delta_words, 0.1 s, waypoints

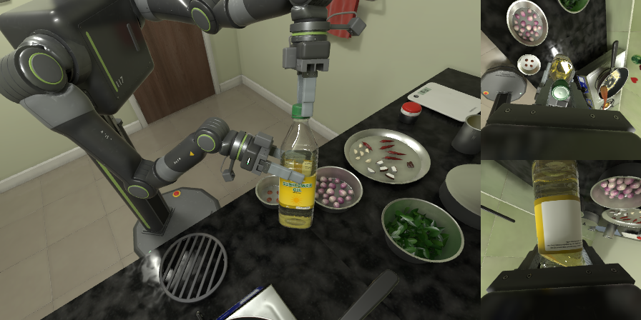R 75 439 381, 89 31 -33, 18 41 89, 74. L 91 315 435, -8 92 -39, 5 -39 -92, 35. Camera 664, -9 72 69, 99 12 0

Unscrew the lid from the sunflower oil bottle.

R up 1 away 1 tipnear 1 close 10 L left 1 up 1 near 2 tipaway 1 ccw 23 tipleft 10 close 8
